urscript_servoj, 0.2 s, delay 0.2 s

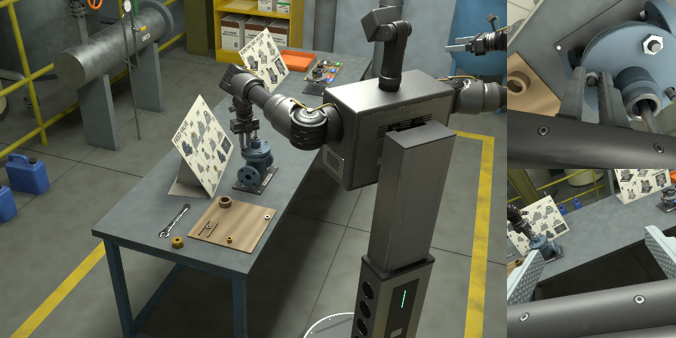R joints 91 125 -62 123 -35 38 -82, 334 -521 1393, 82 49 -29, 50 -87 -4, 110. L joints 95 13 -126 64 -59 19 -37, 637 210 980, 0 0 -100, -3 -100 0, 16. Torso joints 869. Base. Camera -1101 979 2118, 76 -35 -55, -42 -91 0
servoj([1.5820, 2.1768, -1.0859, 2.1423, -0.6059, 0.6652, -1.4291]) # right
rq_move(0) # right
servoj([1.6493, 0.2235, -2.2055, 1.1145, -1.0321, 0.3247, -0.6394]) # left
rq_move(218) # left
set_torso([0.869])
set_base([0.000, 0.000, 0.0000])

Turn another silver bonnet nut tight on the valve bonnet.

servoj([1.5858, 2.1809, -1.0945, 2.1455, -0.6033, 0.6643, -1.4333]) # right
servoj([1.6520, 0.2199, -2.2249, 1.1198, -1.0118, 0.3346, -1.6085]) # left
rq_move(255) # left
set_torso([0.871])
set_base([0.000, 0.000, 0.0005])
